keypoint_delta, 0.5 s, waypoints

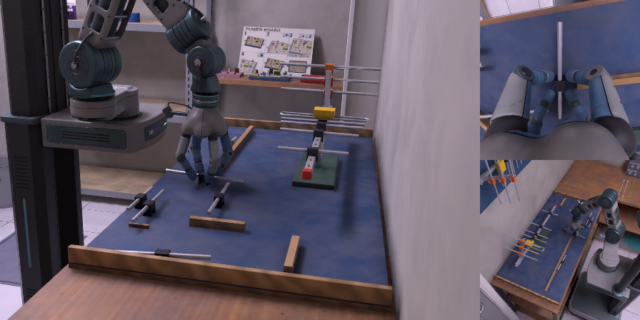R -71 404 1208, 0 100 0, 90 0 43, 37, tips 0 -28 157, 28 0 157, 0 28 157, -28 0 157. Base. Camera 445, 1 29 96, 100 -3 0

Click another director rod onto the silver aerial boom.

R500500500512500505489500494t500507500i493500500m500494500r506500500 B500500500
